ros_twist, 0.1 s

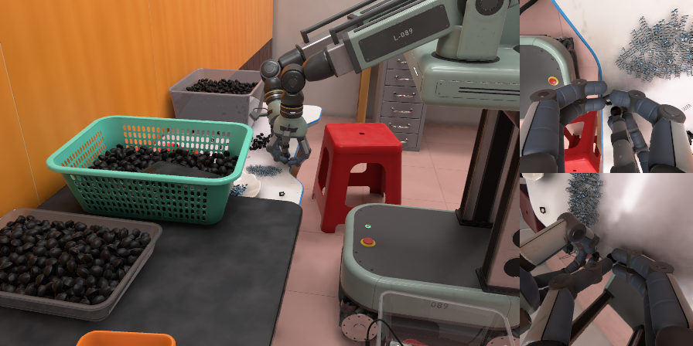R 473 155 27, -28 56 -78, 35 -70 -63, 0, tips 0 -1 141, 12 15 146, -12 15 146. L 456 194 7, 3 -5 -100, 100 -5 3, 3, tips 0 12 129, 12 -7 130, -12 -8 131. Camera 303 1322 540, 18 -88 -44, -98 -20 0

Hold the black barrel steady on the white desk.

right_twist: {linear: {x: 0.000, y: 0.000, z: 0.000}, angular: {x: 0.00, y: 0.00, z: 0.00}}
right_gripper: {position: 0.000}
right_thumb: {thumb_x: 0.000, thumb_y: 0.000, thumb_z: 0.000}
right_index: {index_x: 0.000, index_y: 0.000, index_z: 0.000}
right_middle: {middle_x: 0.000, middle_y: 0.000, middle_z: 0.000}
left_twist: {linear: {x: -0.001, y: 0.002, z: -0.009}, angular: {x: 0.00, y: 0.00, z: 0.00}}
left_gripper: {position: 0.001}
left_thumb: {thumb_x: 0.000, thumb_y: 0.000, thumb_z: 0.000}
left_index: {index_x: 0.000, index_y: 0.000, index_z: 0.000}
left_middle: {middle_x: 0.000, middle_y: 0.000, middle_z: 0.000}
